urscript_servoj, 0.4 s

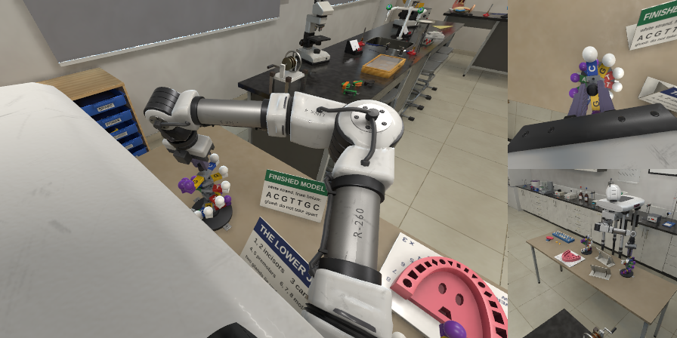R joints -17 109 -89 104 -92 88 97, 468 496 238, 31 15 -94, 41 -91 -1, 20. Torso joints 684. Base. Head 44 43. Camera 230 57 661, 53 51 -68, 69 -72 0
servoj([-0.3035, 1.8979, -1.5594, 1.8108, -1.5990, 1.5335, 1.6999])
rq_move(210)
set_torso([0.684])
set_base([0.000, 0.000, 0.0000])
set_head([0.7653, 0.7499])

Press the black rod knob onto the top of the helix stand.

servoj([-0.3101, 1.8724, -1.5926, 1.8139, -1.6227, 1.5121, 1.7081])
rq_move(232)
